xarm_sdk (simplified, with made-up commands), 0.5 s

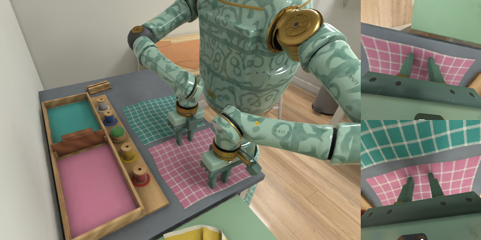R 335 112 13, 0 0 -100, -100 -2 0, 34. L 334 308 13, 0 -1 -100, 100 1 0, 33. Base. Camera 639 601 545, -40 -68 -61, -88 48 4
right.set_servo_cartesian([335.0, 111.6, 13.1, -179.9, -0.2, -88.9])
right.set_gripper_position(263)
left.set_servo_cartesian([334.4, 308.0, 13.2, 179.7, 0.3, 90.4])
left.set_gripper_position(255)
base.move(0.0, 0.0, 0.0)

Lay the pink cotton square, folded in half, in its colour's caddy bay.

right.set_servo_cartesian([334.8, 111.8, 11.7, -179.9, -0.3, -88.9])
right.set_gripper_position(184)
left.set_servo_cartesian([334.2, 307.5, 10.8, 179.8, 0.2, 90.4])
left.set_gripper_position(193)
